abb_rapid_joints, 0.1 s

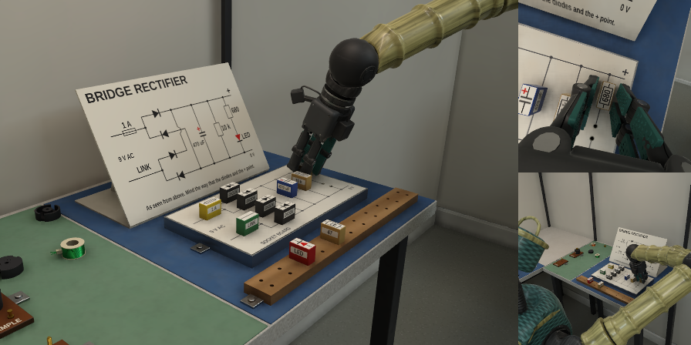R joints 125 34 56 109 91 63 77, 779 -103 31, 38 -3 -92, -8 -100 0, 29. Torso joints 480. Camera 273 791 410, 53 -77 -36, -82 -58 2
MoveAbsJ [125.0,33.6,55.7,109.2,90.8,62.5,76.5], vmax, fine, tool0;
g_MoveTo 29.0;
Set_torso [480.5];

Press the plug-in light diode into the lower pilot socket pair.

MoveAbsJ [125.0,33.8,55.9,109.0,91.6,62.6,75.9], vmax, fine, tool0;
g_MoveTo 29.1;
